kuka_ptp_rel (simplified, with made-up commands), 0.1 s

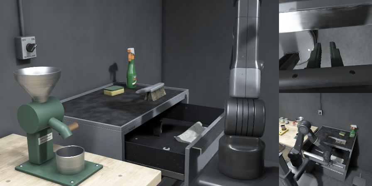R joints 73 34 100 14 44 -83, 156 -418 132, 17 0 -98, -1 -100 0, 16. Torso joints 485. Camera -150 1022 598, 48 -84 -25, -87 -49 -1

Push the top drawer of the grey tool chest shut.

PTP_REL {A1 -0.64, A2 1.04, A3 0.14, A4 0.32, A5 -1.26, A6 0.19}
